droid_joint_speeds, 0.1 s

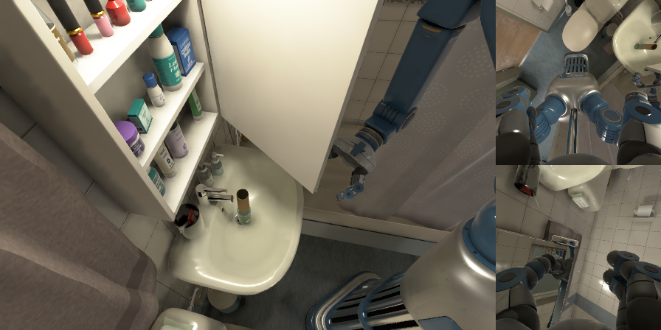R joints 97 21 2 140 -101 -67 -103, 203 -426 1237, 91 10 -40, -19 97 -18, 70, tips 0 -47 116, 15 45 117, -15 45 117. L joints -68 19 -23 77 -7 99 135, 306 -46 1602, 0 0 -100, 0 -100 0, 115, tips 0 72 116, 15 -71 117, -15 -71 117. Torso joints 472. Camera 513 -250 1731, -28 -52 -81, -85 53 -5

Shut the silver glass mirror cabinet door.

[-0.46, 0.10, 0.32, -0.04, 0.64, 0.23, 0.12, 0.39, 0.000, 0.000, 0.000, 0.000, 0.000, 0.000, 0.000, 0.000, 0.000, -0.01, -0.01, 0.00, 0.01, 0.00, 0.00, 0.01, 0.00, 0.000, 0.000, 0.000, 0.000, 0.000, 0.000, 0.000, 0.000, 0.000, 0.000]
